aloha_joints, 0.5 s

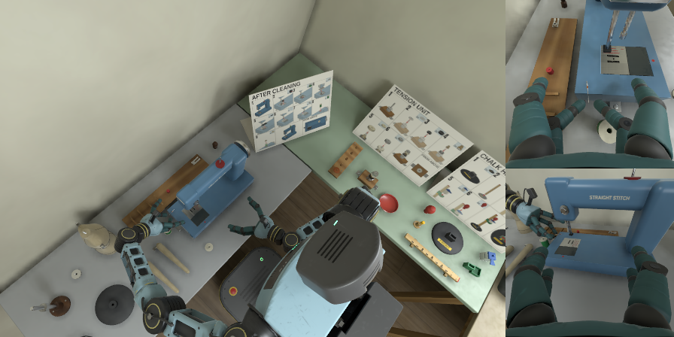R joints -11 40 -68 126 110 64 -3, 332 -70 153, 94 16 -31, 17 -99 0, 112, tips 19 -66 131, 19 66 131, -19 66 131, -19 -66 131. L joints 47 25 -58 43 109 -65 -6, 554 120 68, 3 -76 -65, -100 -4 0, 112, tips 19 66 131, 19 -66 131, -19 -14 131, -19 14 131. Torso joints 811. Base. Camera 209 195 1290, 18 -35 -92, -73 -68 12
[0.820, 0.437, -1.017, 0.759, 1.910, -1.128, -0.111, 1.00, 0.019, 0.066, 0.131, 0.019, -0.066, 0.131, -0.019, -0.014, 0.131, -0.019, 0.014, 0.131, -0.195, 0.700, -1.195, 2.205, 1.926, 1.110, -0.055, 1.00, 0.019, -0.066, 0.131, 0.019, 0.066, 0.131, -0.019, 0.066, 0.131, -0.019, -0.066, 0.131, 0.811, 0.000, 0.000, 0.000]

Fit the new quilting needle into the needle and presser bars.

[0.850, 0.428, -1.059, 0.782, 1.854, -1.124, -0.050, 1.00, 0.019, 0.067, 0.131, 0.019, -0.066, 0.131, -0.019, -0.014, 0.131, -0.019, 0.014, 0.131, -0.195, 0.701, -1.195, 2.205, 1.926, 1.110, -0.055, 1.00, 0.019, -0.066, 0.131, 0.019, 0.066, 0.131, -0.019, 0.066, 0.132, -0.019, -0.066, 0.132, 0.811, 0.000, 0.000, 0.000]
